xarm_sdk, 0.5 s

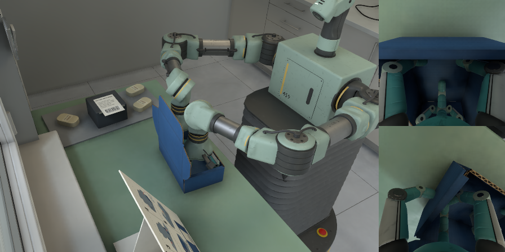R 484 -142 15, 0 0 -100, 12 99 0, 15, tips 0 -22 132, 8 10 125, -7 10 126. L 504 -2 12, 0 -1 -100, 92 39 -1, 63, tips 0 39 141, 34 -20 141, -35 -20 142. Base. Camera 955 638 839, -43 -65 -63, -85 52 4
right.set_servo_cartesian([484.3, -142.1, 15.2, -179.9, 0.2, 173.0])
right.set_gripper_position(91)
right.move_thumb(0.0, -21.9, 131.6)
right.move_index(8.0, 9.8, 125.4)
right.move_middle(-7.1, 9.8, 126.0)
left.set_servo_cartesian([503.6, -1.7, 12.4, -179.7, 0.2, 113.0])
left.set_gripper_position(379)
left.move_thumb(0.0, 39.1, 141.1)
left.move_index(34.4, -20.1, 141.5)
left.move_middle(-34.9, -19.8, 141.7)
base.move(0.0, 0.0, 0.0)

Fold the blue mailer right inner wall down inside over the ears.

right.set_servo_cartesian([485.2, -146.5, 8.2, -179.8, 0.0, 173.0])
right.set_gripper_position(111)
right.move_thumb(0.0, -17.9, 131.0)
right.move_index(13.8, 8.0, 130.4)
right.move_middle(-13.1, 7.8, 129.8)
left.set_servo_cartesian([502.8, -1.3, 0.2, -180.0, 0.0, 113.2])
left.set_gripper_position(387)
left.move_thumb(0.0, 40.1, 142.0)
left.move_index(34.4, -25.2, 144.5)
left.move_middle(-32.0, -19.2, 142.6)
